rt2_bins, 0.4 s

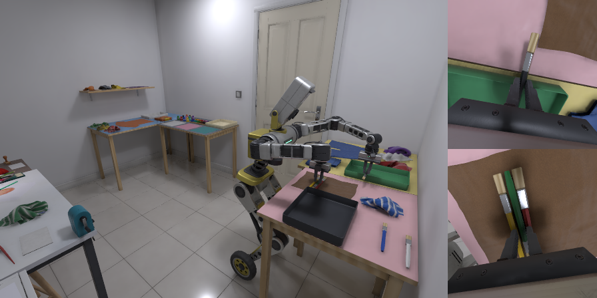R 274 107 788, 0 0 -100, 100 0 0, 19. L 488 317 831, 0 0 -100, -100 0 0, 12. Base. Camera 621 -1159 1429, -62 71 -34, 76 65 -2

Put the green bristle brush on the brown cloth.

0 128 128 134 128 128 128 212 128 128 128 128 128 128 232 128 128 128
